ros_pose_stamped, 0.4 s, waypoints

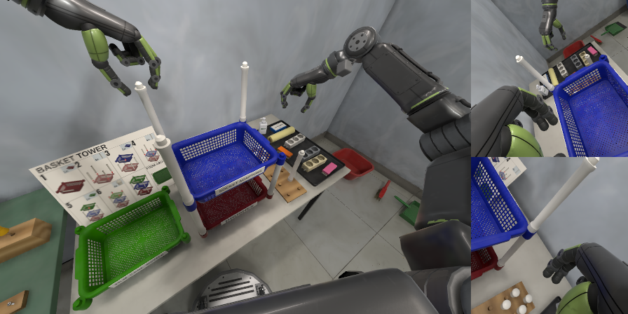R 572 -312 404, 4 3 -100, 64 77 5, 50, tips 15 15 124, 23 79 125, 6 79 125, -10 41 66, -22 39 60. L 453 121 560, 0 -4 -100, -46 89 -4, 36, tips 15 -21 124, 23 -72 125, 6 -73 125, -10 -40 66, -22 -39 60. Base. Head -10 47. Camera 102 -15 693, 67 -12 -73, -17 -98 0
right_pose: {position: {x: 0.5723, y: -0.3121, z: 0.4041}, orientation: {x: 0.338, y: 0.941, z: 0.020, w: 0.013}}
right_gripper: {position: 0.0498}
right_thumb: {thumb_x: 0.0145, thumb_y: 0.0146, thumb_z: 0.1242}
right_index: {index_x: 0.0235, index_y: 0.0793, index_z: 0.1251}
right_middle: {middle_x: 0.0063, middle_y: 0.0794, middle_z: 0.1251}
right_ring: {ring_x: -0.0100, ring_y: 0.0405, ring_z: 0.0664}
right_little: {little_x: -0.0216, little_y: 0.0388, little_z: 0.0599}
left_pose: {position: {x: 0.4533, y: 0.1208, z: 0.5602}, orientation: {x: 0.236, y: -0.971, z: 0.021, w: 0.004}}
left_gripper: {position: 0.0364}
left_thumb: {thumb_x: 0.0147, thumb_y: -0.0210, thumb_z: 0.1243}
left_index: {index_x: 0.0233, index_y: -0.0720, index_z: 0.1253}
left_middle: {middle_x: 0.0064, middle_y: -0.0728, middle_z: 0.1251}
left_ring: {ring_x: -0.0098, ring_y: -0.0402, ring_z: 0.0662}
left_little: {little_x: -0.0216, little_y: -0.0393, little_z: 0.0596}
base: {forward: 0.0000, left: 0.0000, turn_left: 0.000}
head: {pan: -0.175, tilt: 0.820}

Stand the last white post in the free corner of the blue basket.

right_pose: {position: {x: 0.5205, y: -0.3757, z: 0.2645}, orientation: {x: 0.214, y: 0.977, z: 0.002, w: 0.000}}
right_gripper: {position: 0.0496}
right_thumb: {thumb_x: 0.0146, thumb_y: 0.0144, thumb_z: 0.1242}
right_index: {index_x: 0.0235, index_y: 0.0794, index_z: 0.1251}
right_middle: {middle_x: 0.0063, middle_y: 0.0792, middle_z: 0.1250}
right_ring: {ring_x: -0.0101, ring_y: 0.0406, ring_z: 0.0659}
right_little: {little_x: -0.0213, little_y: 0.0387, little_z: 0.0599}
left_pose: {position: {x: 0.5343, y: 0.1498, z: 0.5536}, orientation: {x: 0.359, y: -0.934, z: -0.003, w: 0.000}}
left_thumb: {thumb_x: 0.0146, thumb_y: -0.0211, thumb_z: 0.1247}
left_index: {index_x: 0.0233, index_y: -0.0725, index_z: 0.1257}
left_middle: {middle_x: 0.0063, middle_y: -0.0729, middle_z: 0.1254}
left_ring: {ring_x: -0.0099, ring_y: -0.0404, ring_z: 0.0659}
left_little: {little_x: -0.0214, little_y: -0.0393, little_z: 0.0590}
base: {forward: -0.0001, left: 0.0000, turn_left: 0.000}
